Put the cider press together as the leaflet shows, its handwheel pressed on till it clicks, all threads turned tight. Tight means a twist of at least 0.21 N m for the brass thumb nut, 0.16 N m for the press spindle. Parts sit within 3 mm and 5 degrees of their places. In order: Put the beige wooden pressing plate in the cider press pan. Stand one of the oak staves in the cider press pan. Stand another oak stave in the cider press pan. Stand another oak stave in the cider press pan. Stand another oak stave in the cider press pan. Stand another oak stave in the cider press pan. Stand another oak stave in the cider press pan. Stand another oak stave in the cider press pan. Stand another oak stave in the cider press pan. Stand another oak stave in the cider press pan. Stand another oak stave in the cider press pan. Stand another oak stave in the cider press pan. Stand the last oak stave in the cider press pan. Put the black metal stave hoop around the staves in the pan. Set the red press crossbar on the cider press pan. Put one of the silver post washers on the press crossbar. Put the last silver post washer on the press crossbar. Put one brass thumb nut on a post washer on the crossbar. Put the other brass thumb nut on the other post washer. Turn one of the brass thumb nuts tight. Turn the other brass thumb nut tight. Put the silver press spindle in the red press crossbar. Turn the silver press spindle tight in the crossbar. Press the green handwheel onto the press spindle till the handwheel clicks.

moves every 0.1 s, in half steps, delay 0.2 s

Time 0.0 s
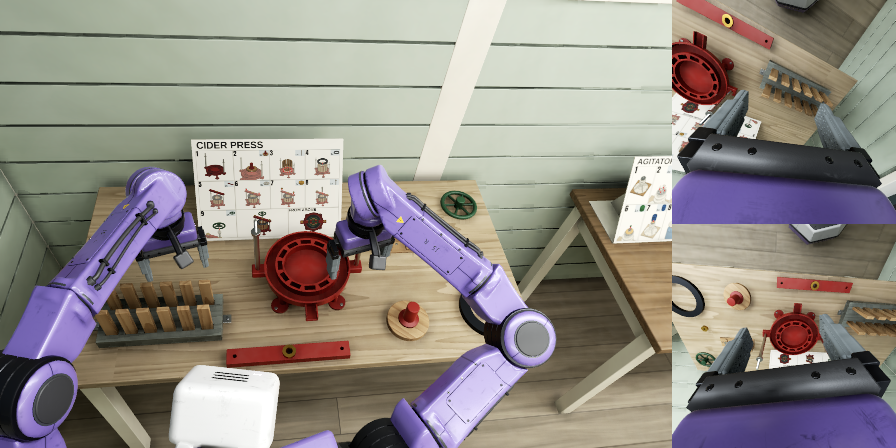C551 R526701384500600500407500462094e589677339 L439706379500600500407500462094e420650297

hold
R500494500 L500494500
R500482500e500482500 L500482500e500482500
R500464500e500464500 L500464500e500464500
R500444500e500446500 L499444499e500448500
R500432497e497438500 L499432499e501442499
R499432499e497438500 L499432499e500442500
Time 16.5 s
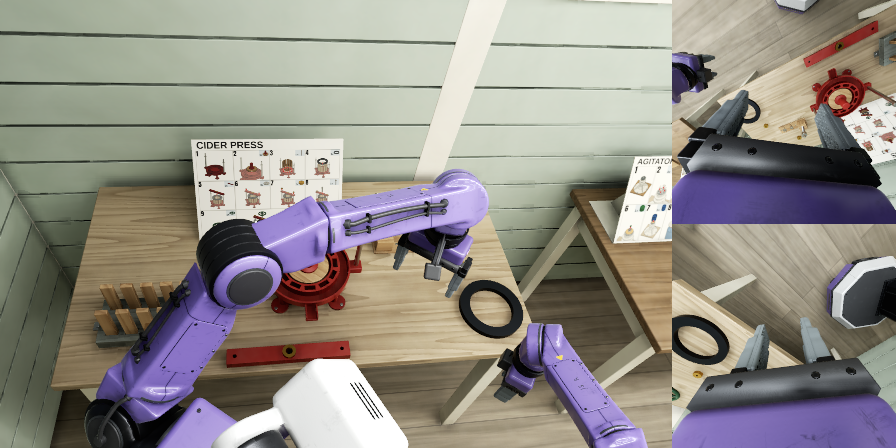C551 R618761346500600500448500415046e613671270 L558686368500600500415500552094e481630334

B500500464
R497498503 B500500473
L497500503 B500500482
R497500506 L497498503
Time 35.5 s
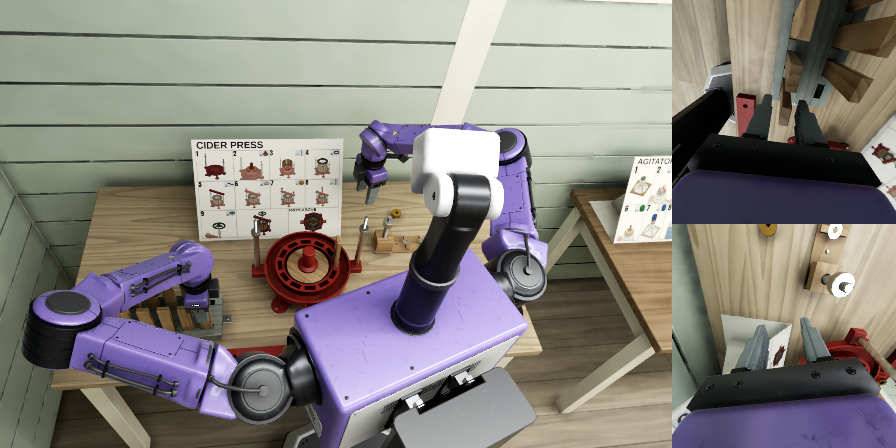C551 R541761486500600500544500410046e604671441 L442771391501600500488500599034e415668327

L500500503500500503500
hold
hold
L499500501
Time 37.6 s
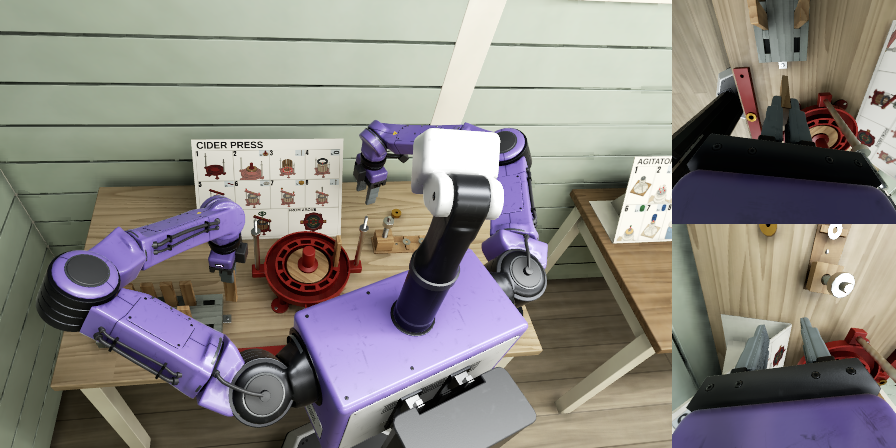C551 R541761486500600500544500410046e604671441 L459747404499600500513500599011e422656338

L615458581501538499500e570490594
L615458581501540499500e574496590
L615456581501540499500e578502585
L615456581501538499500
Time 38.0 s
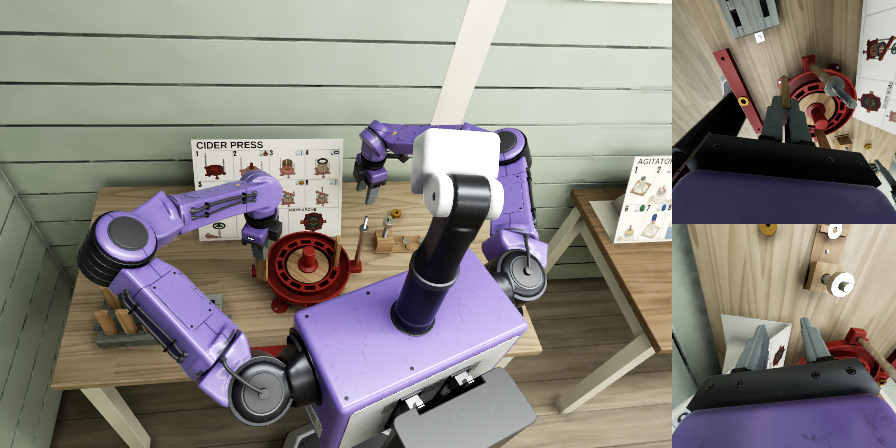C551 R541761486500600500544500410046e604671441 L477740417499600500533501594011e432653354

L614460583501538499500
L614466583501538499500
L614486583501538499500
L611514580501538499500e599552572
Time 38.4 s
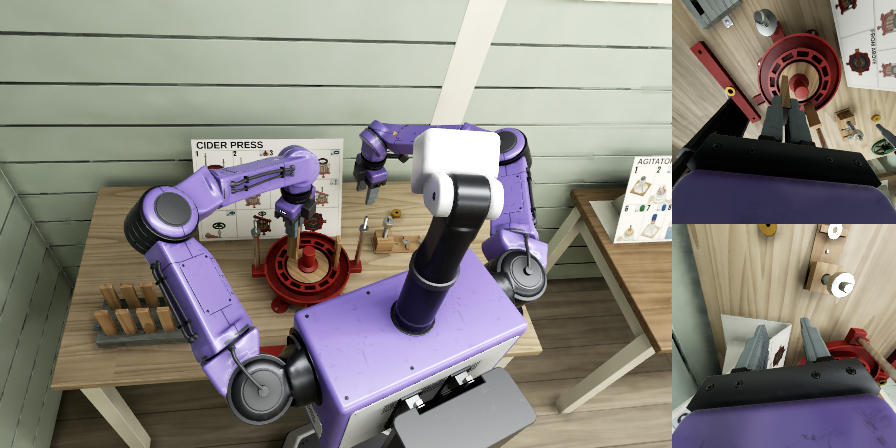C551 R541761486500600500544500410046e604671441 L495733430499600500552501585011e446653367

L595552568501538499500
L569586551503538500500
L541600533503532500500
L519592518503522500500
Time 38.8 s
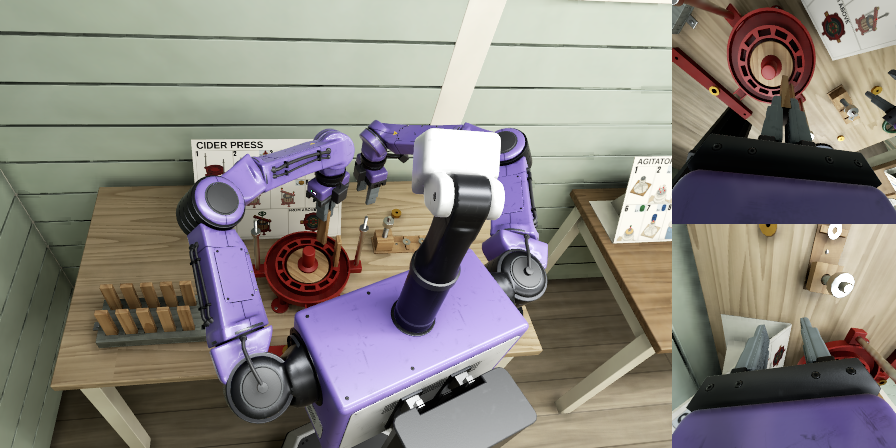C551 R541761486500600500544500410046e604671441 L513733442499600499569501572011e461659379

L507566507
L499538501
L497518500501502499500
hold
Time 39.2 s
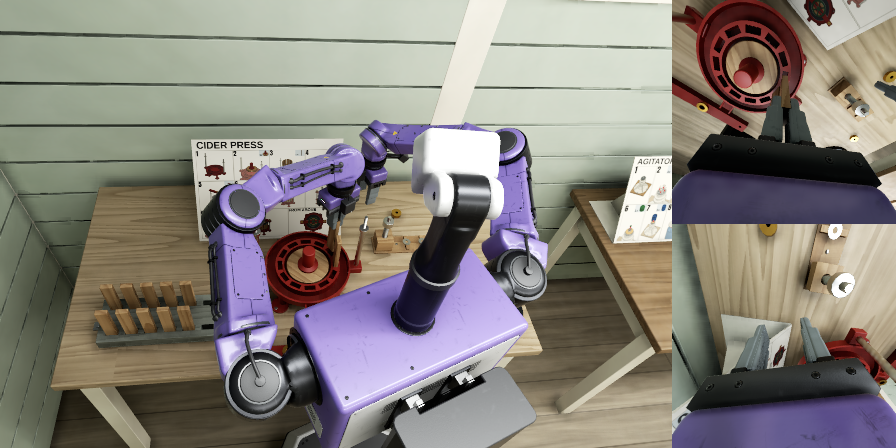C551 R541761486500600500544500410046e604671441 L518748447499600500579501561011e468669384

hold
hold
hold
hold
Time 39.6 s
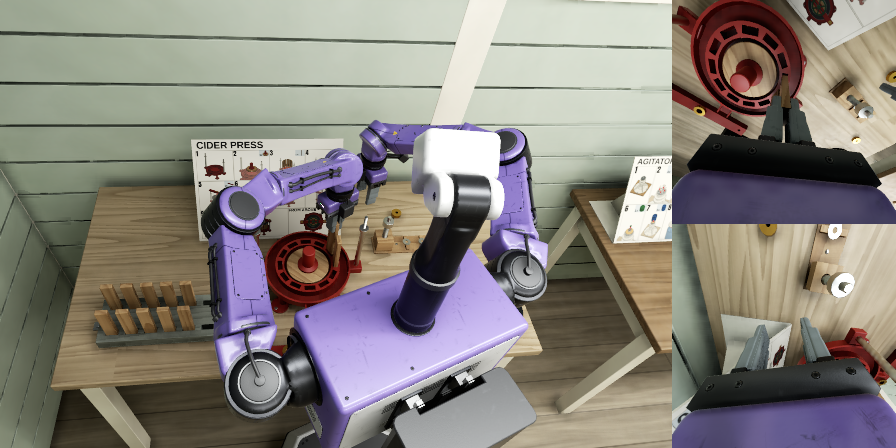C551 R541761486500600500544500410046e604671441 L518750447500600500579500561011e467670384

L499502501
L499508501
L499520501
L499532501
L500540500e501526504
L500540500e501526504
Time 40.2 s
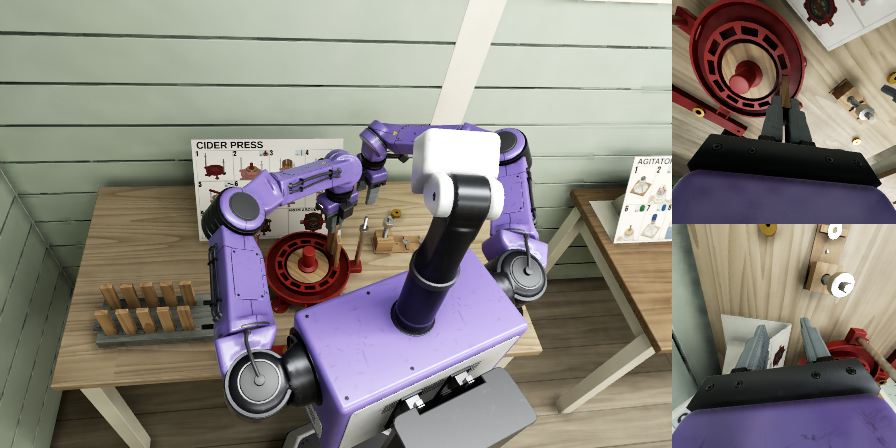C551 R541761486500600500544500410046e604671441 L518752447500600500579500561011e467671385

L500528500e500520503
hold
hold
hold
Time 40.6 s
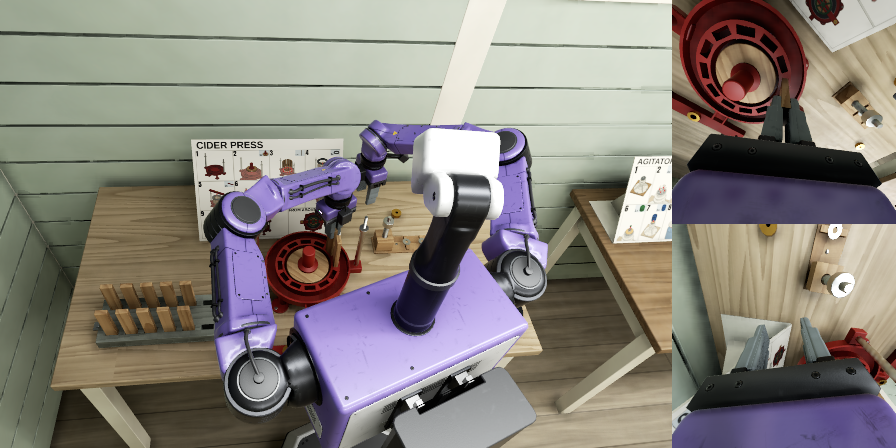C551 R541761486500600500544500410046e604671441 L518757447500600500579500561011e468675385

hold
L500502500500500500517
hold
hold
hold
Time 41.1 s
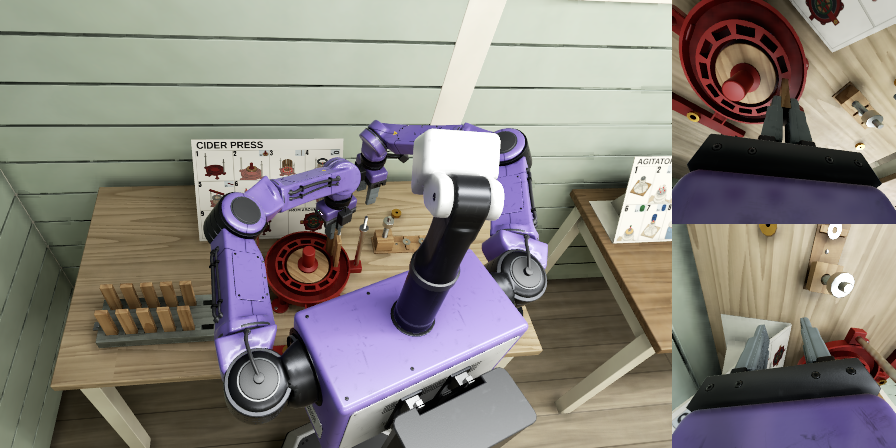C551 R541761486500600500544500410046e604671441 L518758447500600500579500561019e468675385

L499494499
L500472500
L496446496500498500506
L480424478500490500500
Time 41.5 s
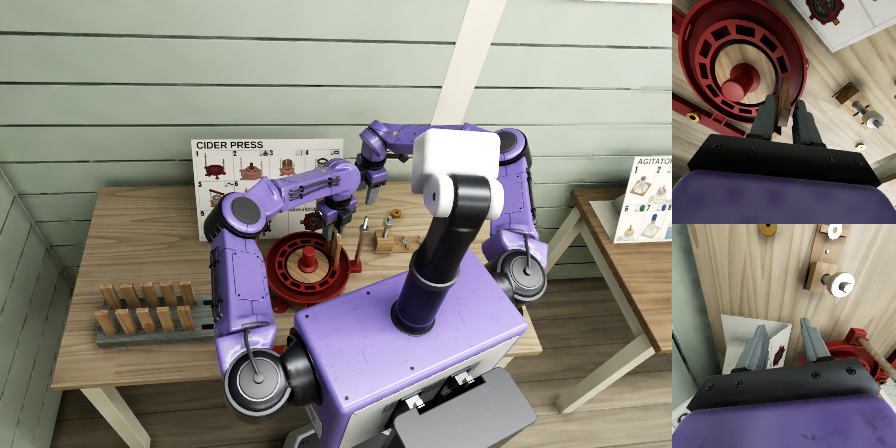C551 R541761486500600500544500410046e604671441 L518758447500600500579500561028e468675385

L460420453500480500500
L435440426500468500500e417428451
L415468404500462500500e402438438
L404496393497458500500e397450429
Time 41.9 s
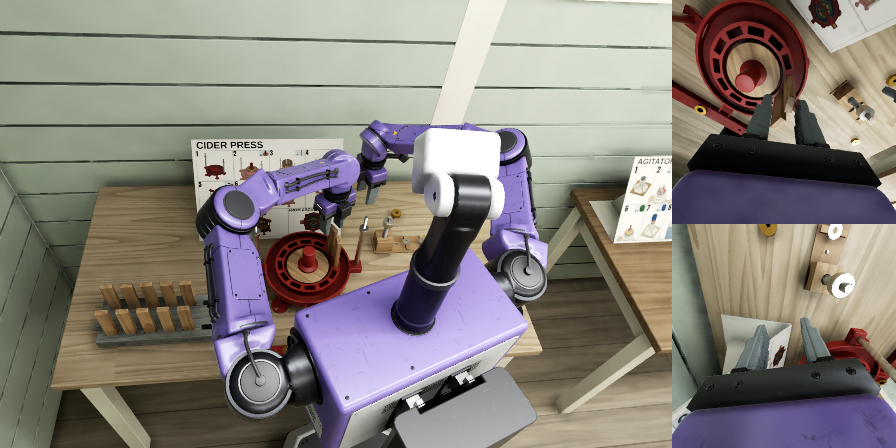C551 R542761486500600500544500410046e604671441 L515748444500600501577500564034e464668383

L397514388497458500500e403458424
L396522392497458500500e406468418
L390526398497458500500e410478414
L382528407497458500500e413488411
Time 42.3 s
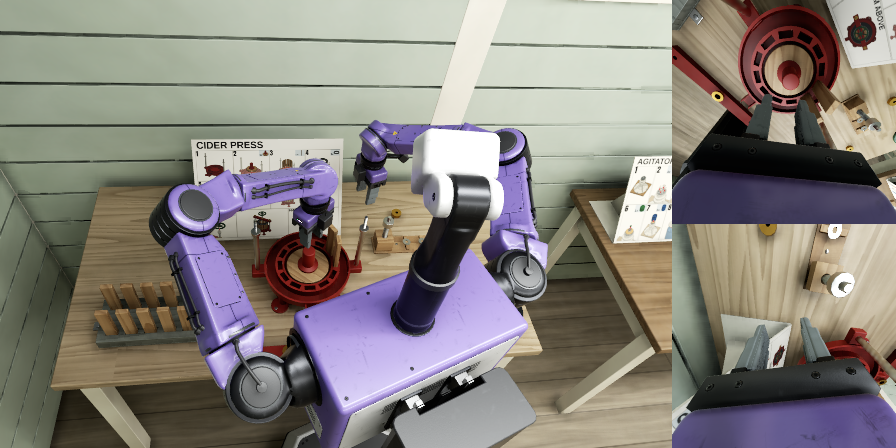C551 R541761486500600500544500410046e604671441 L502745429500600501562499579034e448658372

L373528418497458500500e418496407
L366530433497458500500e423508408
L361530449499458501500
L356530464499458501500
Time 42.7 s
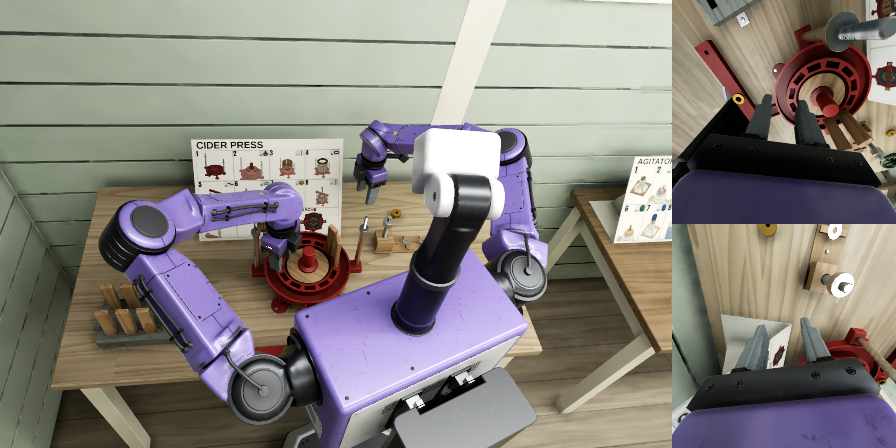C551 R541760486500600500544500410046e604671441 L483749414500600501542499591034e434655358

L352530478499458501500
L350530488499458501500e458530433
L350530496499458501500
L351534498499458501500
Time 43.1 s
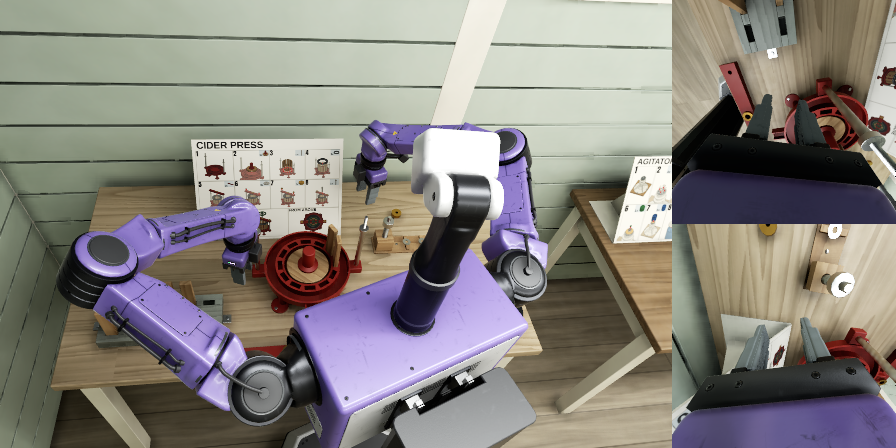C551 R541761486500600500544500410046e604671441 L461753407500600500520500598034e424658344

L360540501500460500500
L391552500500468500500
L426562500500478500500
L462564500500488503500e495532513
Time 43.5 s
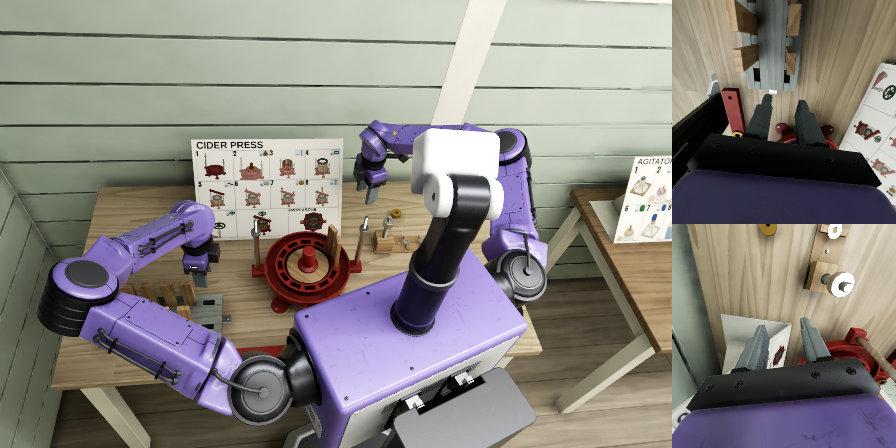C551 R541761486500600500544500410046e604671441 L438759407500600500497500600034e419663336

L484558501e497530514
L497540500e498524513
L500522500e498512504
Le500504503
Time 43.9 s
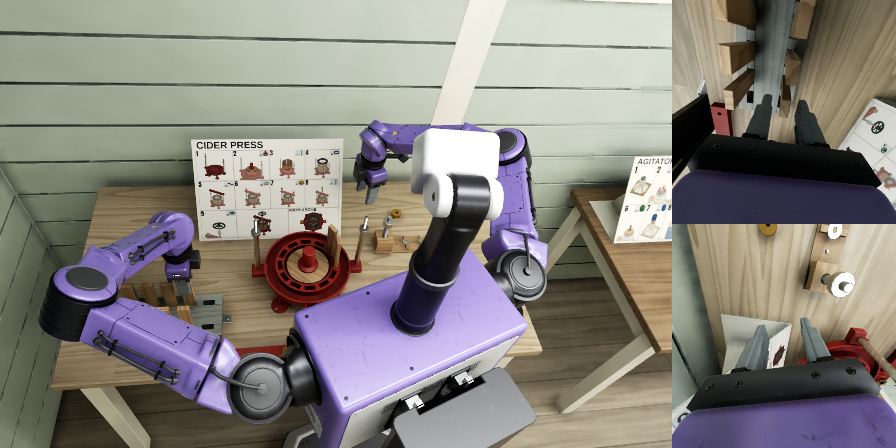C551 R541761486500600500544500410046e604671441 L428768407500600499488501599034e418668337

hold
hold
hold
L500500500500500500466
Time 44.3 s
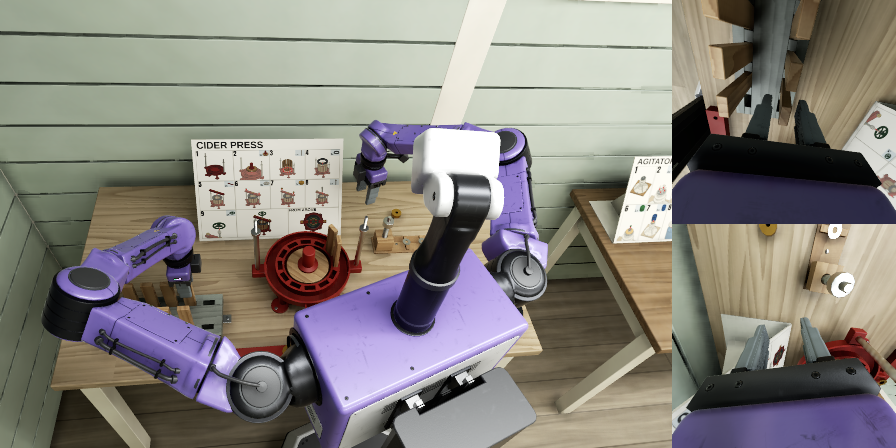C551 R541761486500600500544500410046e604671441 L428771407499600500487500599034e418669338

hold
hold
hold
L500486500
L500460500
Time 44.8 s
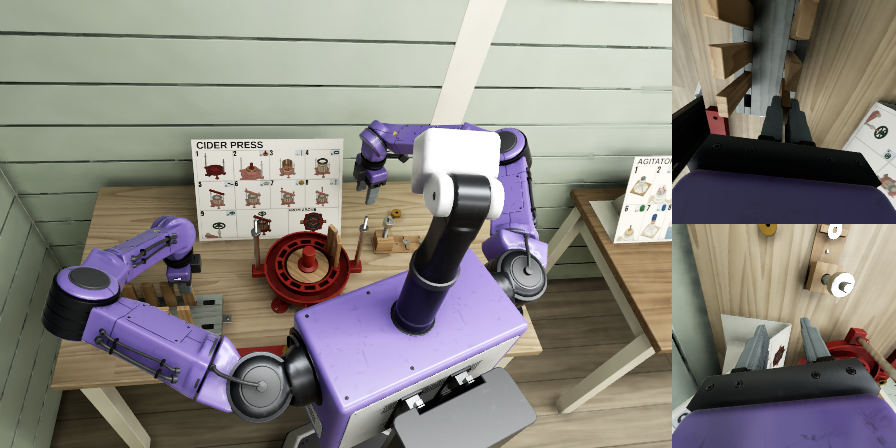C551 R541761486500600500544500410046e604671441 L428771407499600500487500599011e418669338

L510432499500494500500
L528410498500486500500
L558408498500474500500
L592422500499466499500e521446505
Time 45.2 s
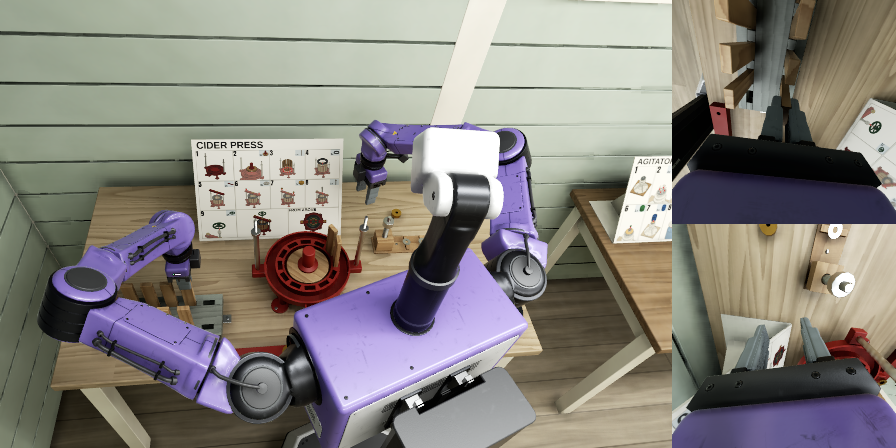C551 R541761486500600500544500410046e604671441 L429765407499600500486500599011e418667336

L619442499499462499500e530446524
L635462499499458499500e537448540
L642474500499458499500e546448553
L643482502499456499500e554450565
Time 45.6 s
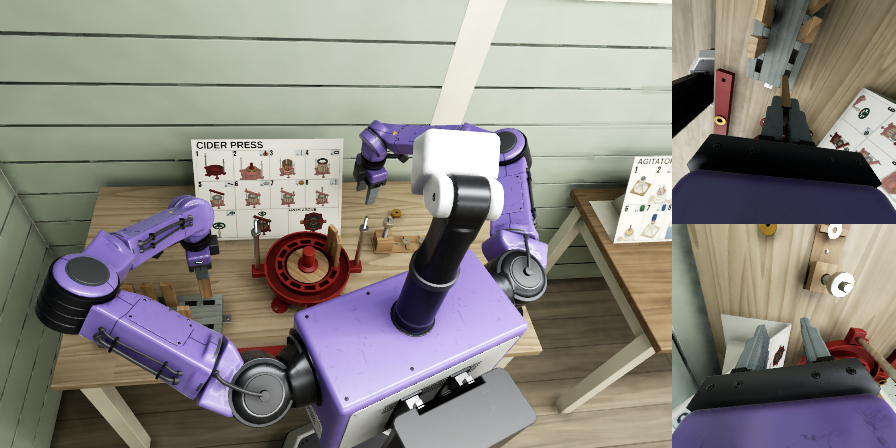C551 R541761486500600500544500410046e604671441 L443753407500600500469500595011e420658336

L644484509500458500500e565452571
L644484515500458500500e575454575
L643484523500458500500e583460579
L642484533501458499500
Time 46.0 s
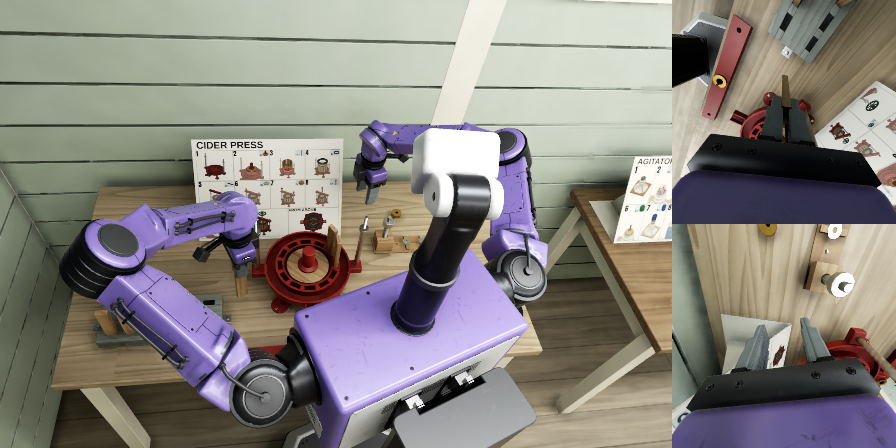C551 R541761486500600500544500410046e604671441 L466749408499600500447500585011e429650346

L638484541500458497500
L637486548500458497500
L634486554501456499500e605492570
L633488560501456499500
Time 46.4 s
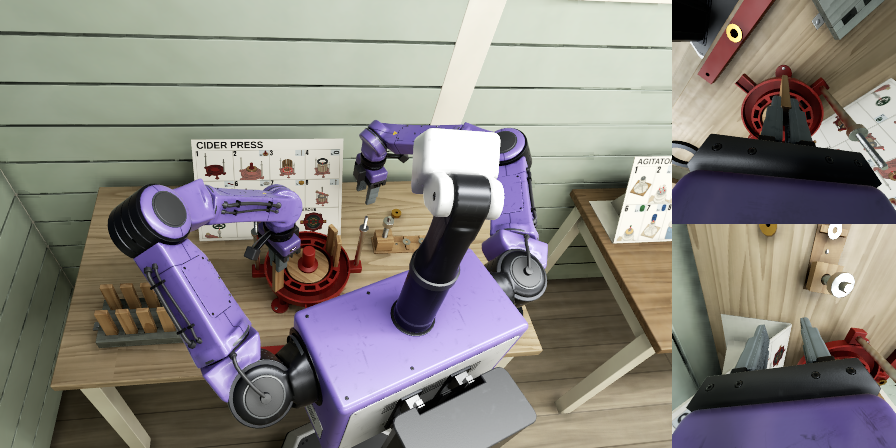C551 R541761486500600500544500410046e604671441 L488747413499600499429500570011e443644359

L632492561501458499500
L628500562501458499500
L607514551501466499500
L573528536501476499500
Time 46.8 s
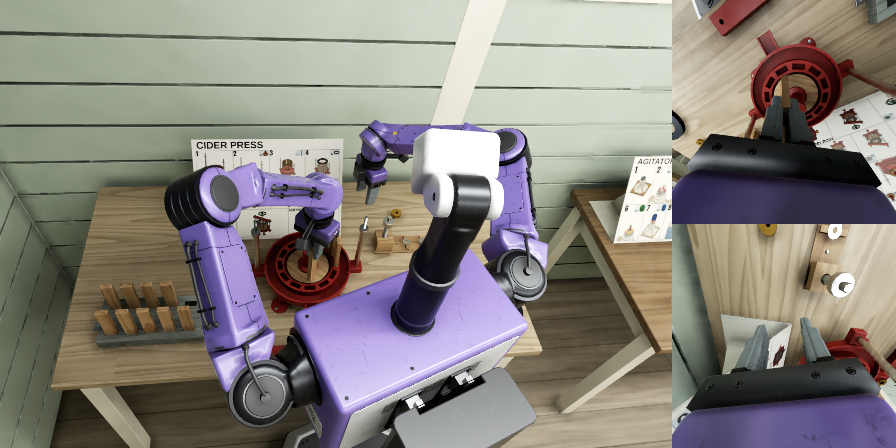C551 R541761486500600500544500410046e604671441 L508745422499600499414500551011e460643370

L540532520501486499500
hold
hold
hold
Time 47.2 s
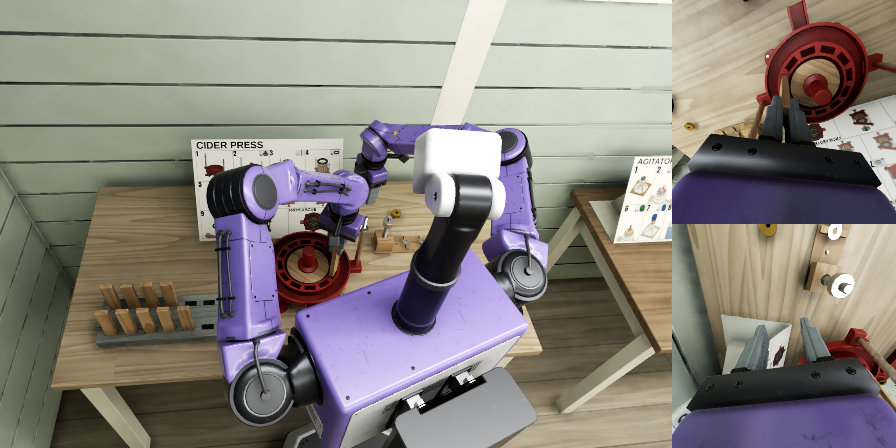C551 R542761486500600500544500410046e604671441 L520749428500600499408500539011e474647376

hold
L500500500
hold
L499504501
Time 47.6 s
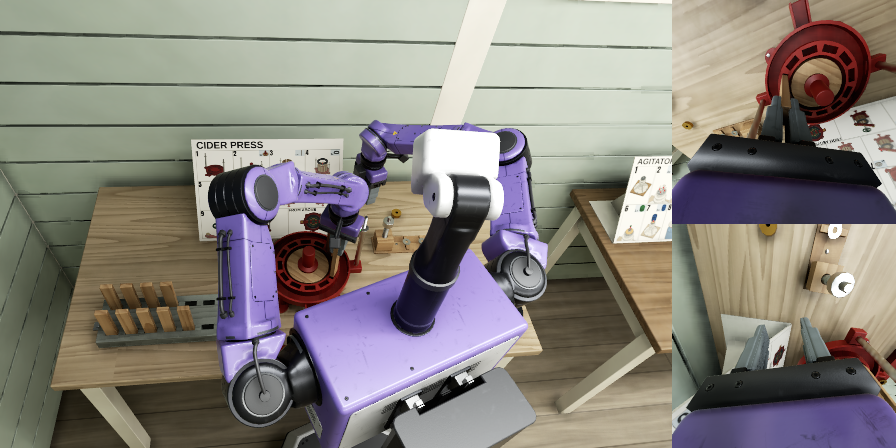C551 R541761486500600500544500410046e604671441 L521750428500600500408500539011e474647377

L499510501e494510505
L499522501
L500532500
L499540499
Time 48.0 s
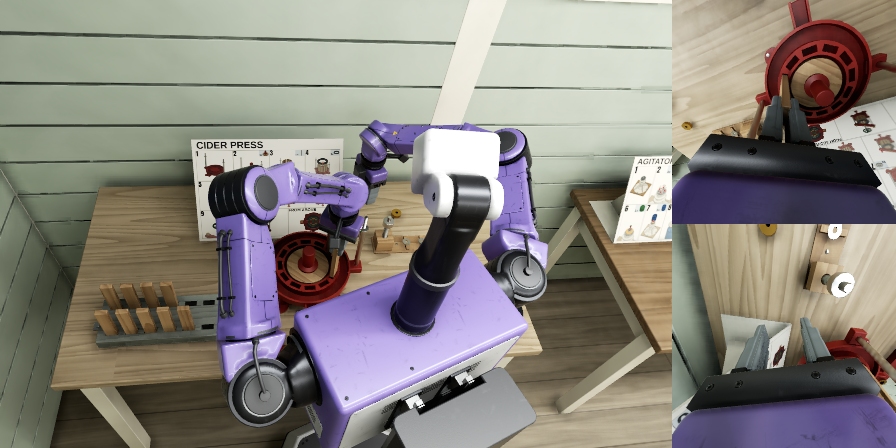C551 R541761486500600500544500410046e604671441 L520751428500600500408500539011e474648377

L500538500
L500528500
hold
hold
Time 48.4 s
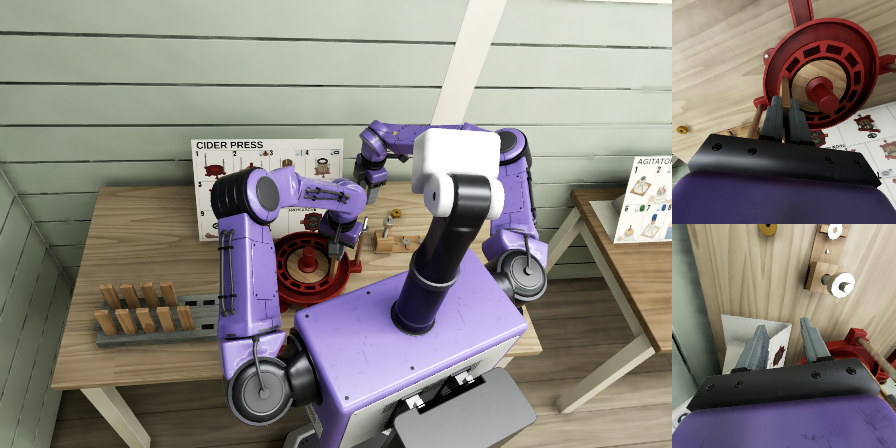C551 R541761486500600500544500410046e604671441 L520757428500600500408500539011e475651379

hold
hold
L500502500500500500517
hold
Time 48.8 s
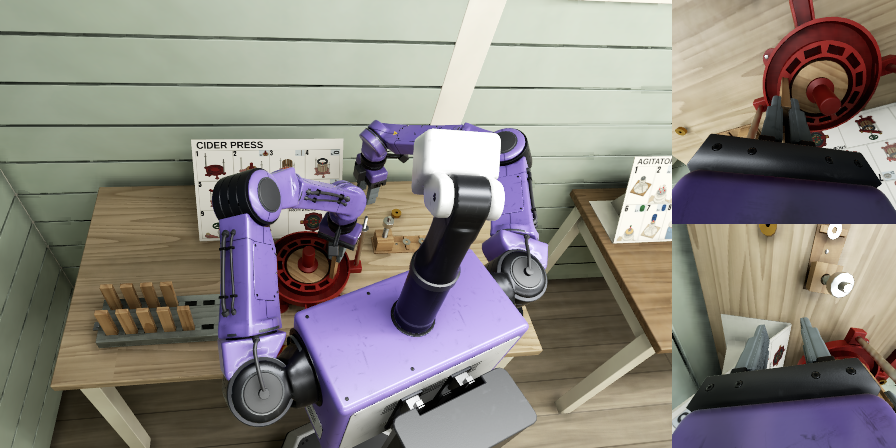C551 R541760486500600500544500410046e604671441 L520758428500600500408500539011e475652380

hold
hold
L500494500
L500474500
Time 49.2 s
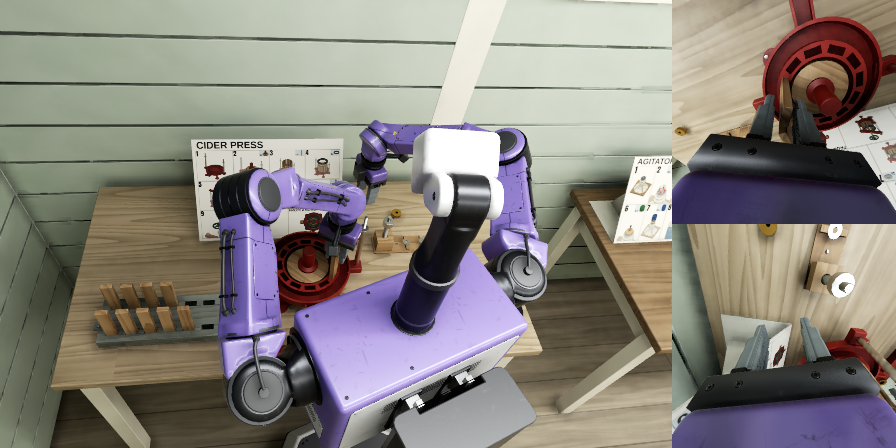C551 R541761486500600500544500410046e604671441 L520758429500600500408500539028e475652380

L496450498500502500506
L474432489500510500500
L447430475500520500500e437458460
L414448462500530500500
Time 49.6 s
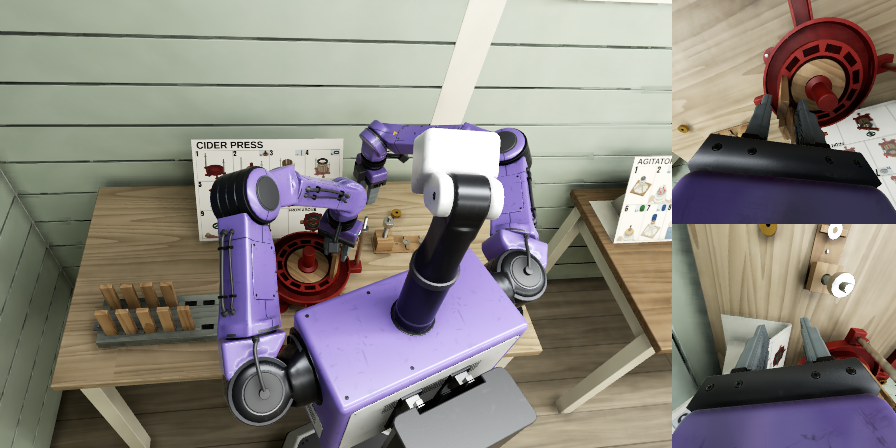C551 R541761486500600500544500410046e604671441 L520753429500600500408500539034e475650379

L387472451500538500500
L374496445499542499500
L369508443499542499500e388500437
L369518443499542501500e390512436
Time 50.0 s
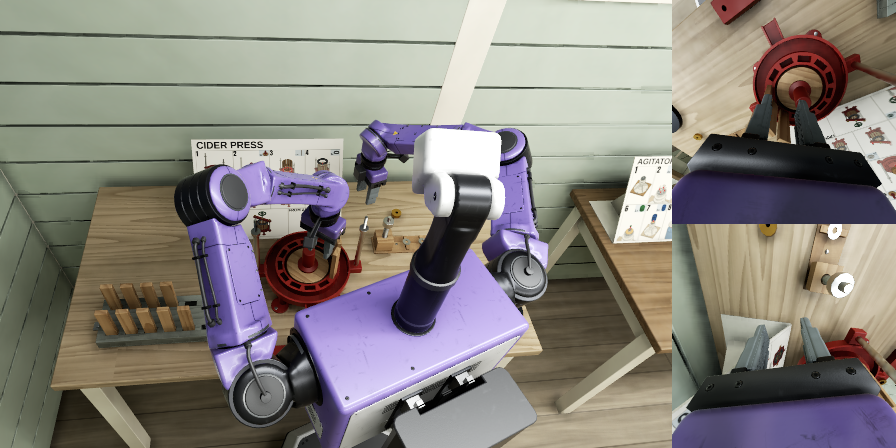C551 R541761486500600500544500410046e604671441 L507745423500600501415500553034e463644372

L368522442499542501500
L370524441499544501500
L370526441499544501500
L370528441499544501500e409534413
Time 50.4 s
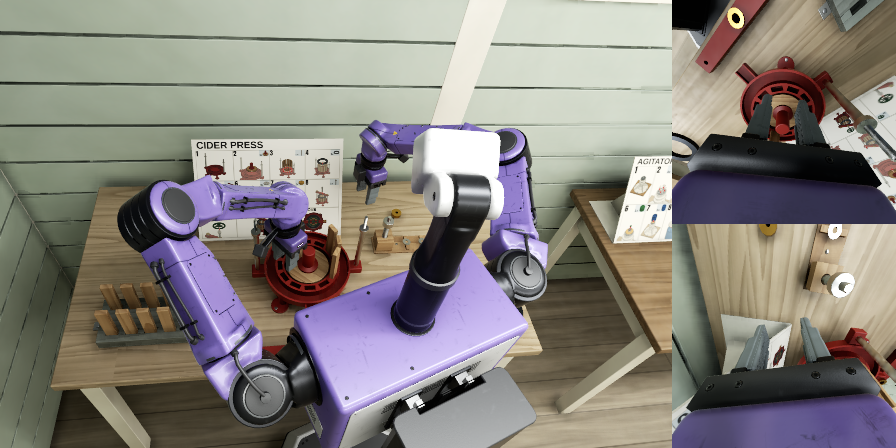C551 R541761486500600500544500410046e604671441 L486748414500600500430500571034e445644361

L369528443499542501500e413540409
L369530443499542501500e419546403
L369532443499542501500e429548402
L371534442500542500500e438552397
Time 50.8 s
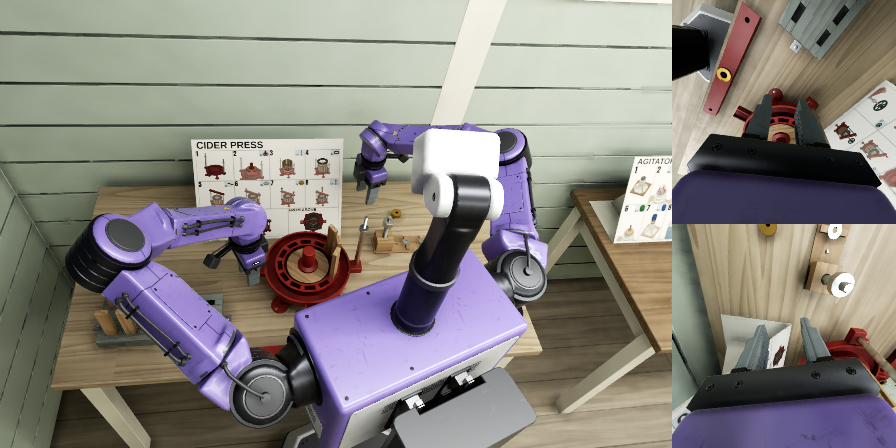C551 R541761486500600500544500410046e604671441 L466752405501600500449500586034e430649347

L371534442500542500500e448554399
L374538445499542501500e456556402
L382544448500540503500
L408554459500532503500
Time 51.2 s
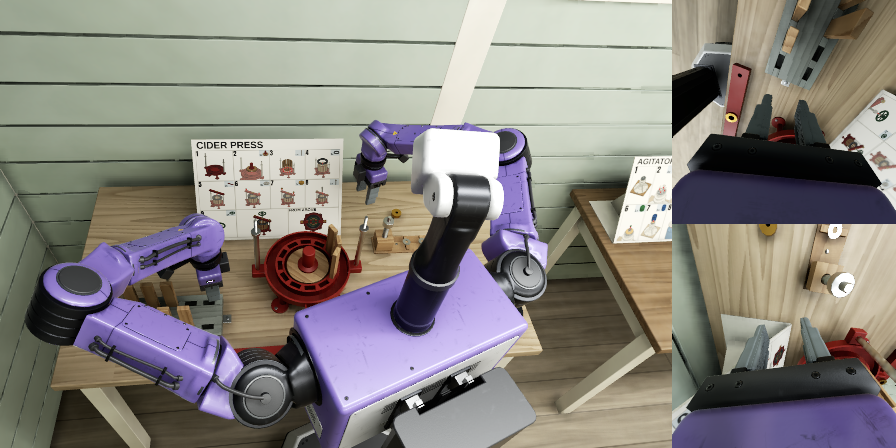C551 R541761486500600500544500410046e604671441 L445757396501600500470500595034e420657331

L440560473500520503500
L471560486499510501500
L489554494
L496538498
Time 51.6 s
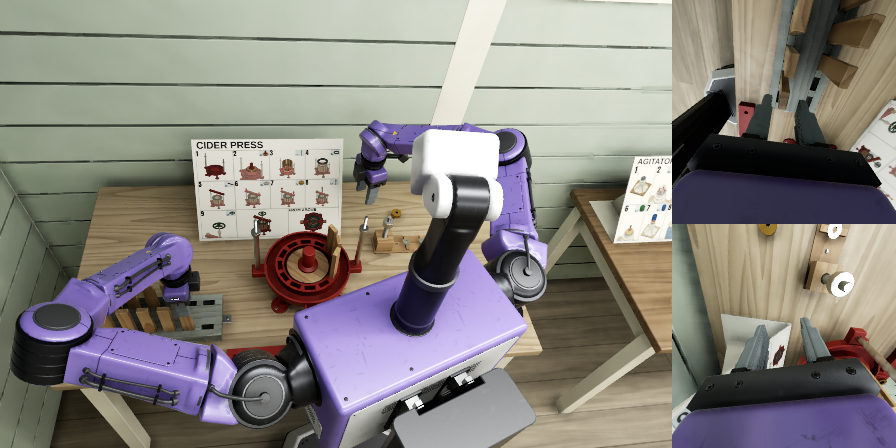C551 R541760486500600500544500410046e604671441 L431765390501600500486500599034e415665320

hold
hold
hold
hold
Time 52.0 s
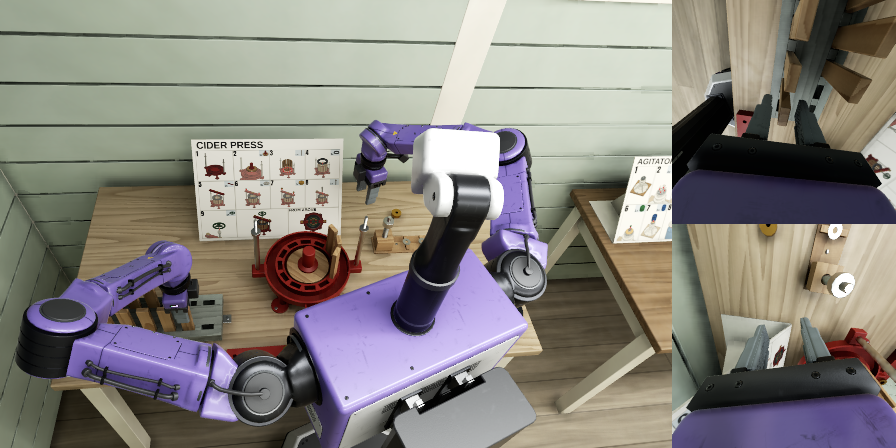C551 R541761486500600500544500410046e604671441 L430771390500600500487500599034e415667323

hold
L500500500500500500466
hold
hold
L501500499
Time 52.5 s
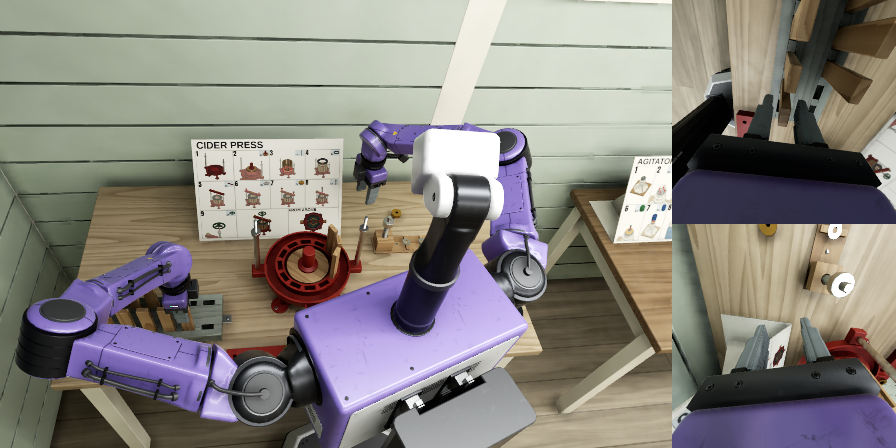C551 R541761486500600500544500410046e604671441 L430771390500600500487500599017e415667323

L501486499
L500460500
L515438505500498500500e502480479
L543424515500492500500e509468498
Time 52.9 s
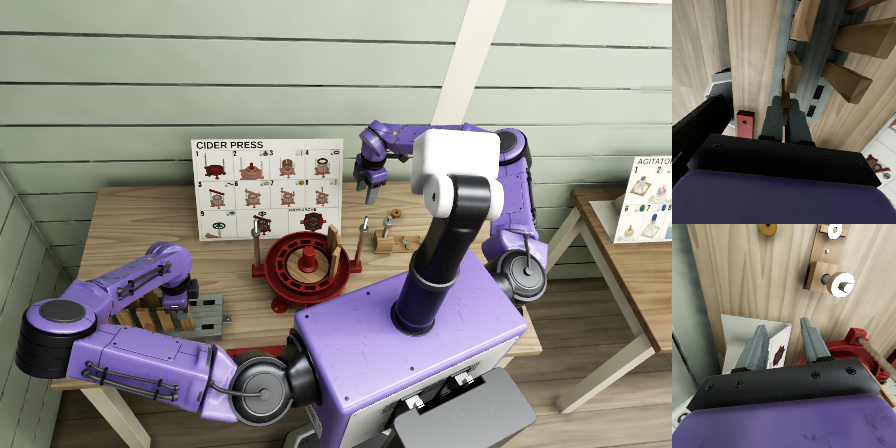C551 R541761486500600500544500410046e604671441 L430771389500600500487500599011e415667323

L577430527500486500500e516458529
L606442539500480500500e526448561
L624456546500478500500e536448586
L634466548500478500500e544446595
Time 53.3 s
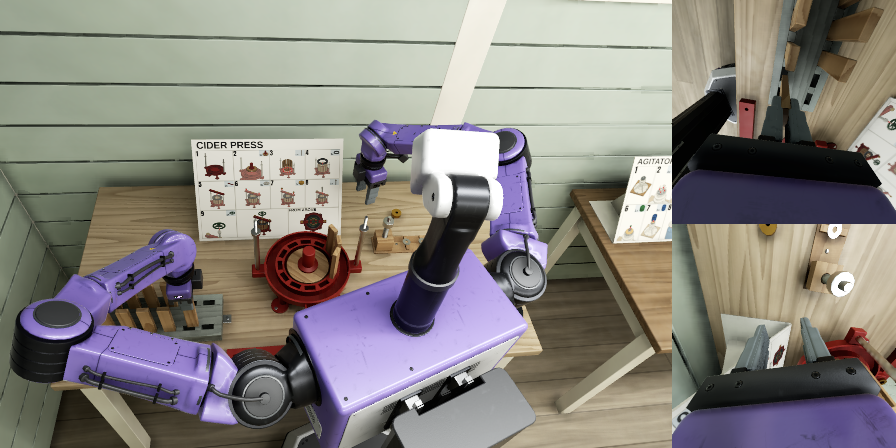C551 R541760486500600500544500410046e604671441 L435761391500600500484500599011e416663322

L637470548499476499500e552450601
L638472547500476497500e561456602
L638474547500476497500e569460599
L638474547501476499500e578464597
